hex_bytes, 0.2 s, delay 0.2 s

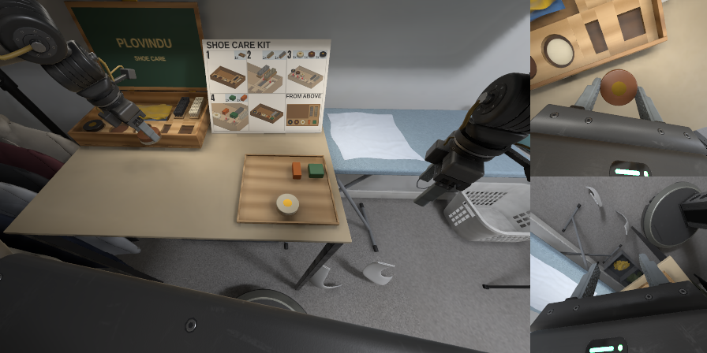R 362 358 247, 0 100 0, -56 0 -83, 70. L -353 369 454, 15 97 21, 83 -1 -55, 60. Base. Head 10 52. Camera 1379, 0 79 62, 100 0 0

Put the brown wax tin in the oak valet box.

8008008008008008005CA84259F822870805666871800800800800800
